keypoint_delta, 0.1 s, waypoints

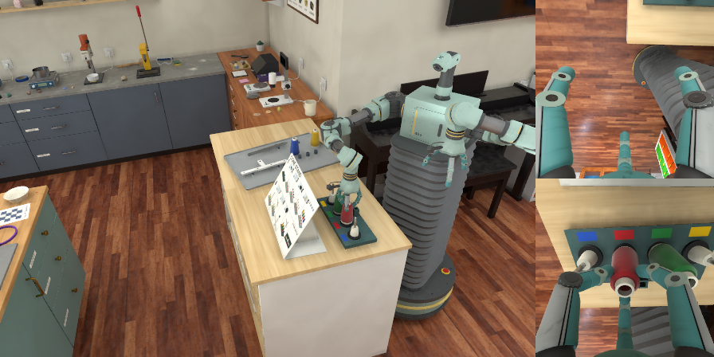R 297 1100 1344, 0 100 0, 31 0 95, 37, tips 0 -26 146, 23 13 146, -23 13 146. L 631 855 1223, 0 100 0, -72 0 70, 142, tips 0 82 147, 71 -41 147, -71 -41 147. Base. Camera 1232, -3 57 82, 100 5 0

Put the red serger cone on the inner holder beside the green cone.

R501508499502500514494500488t500501499i499499500m501499500 L500500500500500500500500500 B500500500
